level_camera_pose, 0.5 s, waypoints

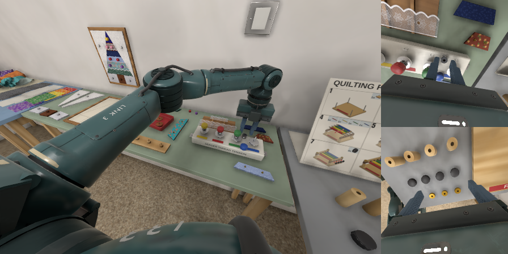R 545 263 14, 0 100 0, 94 0 -35, 110. L 224 334 382, 0 100 0, 94 0 -34, 27. Base. Head 21 40. Camera 405, 0 64 77, 100 0 0
R636566254500600500594500465110 L556583346500600500594500466027 B500500500 E500500

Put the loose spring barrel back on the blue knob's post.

L556589345500600500594500466027
